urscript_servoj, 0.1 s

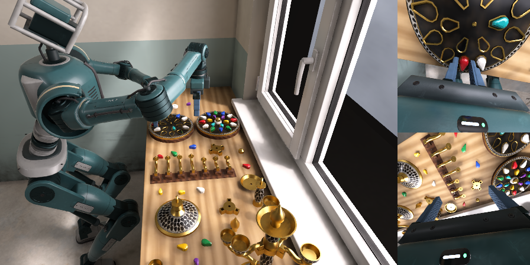R joints 110 38 -95 87 -75 99 -108, 498 -194 963, 0 0 -100, 39 92 0, 110. L joints 62 31 -76 112 -112 98 62, 384 86 736, 0 0 -100, -25 -97 0, 26. Torso joints 261. Base. Camera 158 -1090 1505, 30 76 -57, 93 -36 0
servoj([1.9195, 0.6683, -1.6540, 1.5194, -1.3019, 1.7232, -1.8864]) # right
rq_move(0) # right
servoj([1.0832, 0.5385, -1.3237, 1.9507, -1.9605, 1.7055, 1.0861]) # left
rq_move(195) # left
set_torso([0.261])
set_base([0.000, 0.000, 0.0000])

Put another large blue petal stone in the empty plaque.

servoj([1.1036, 0.5688, -1.2989, 1.9689, -1.9323, 1.7178, 1.0705]) # left
rq_move(177) # left
set_base([0.000, 0.000, 0.0002])
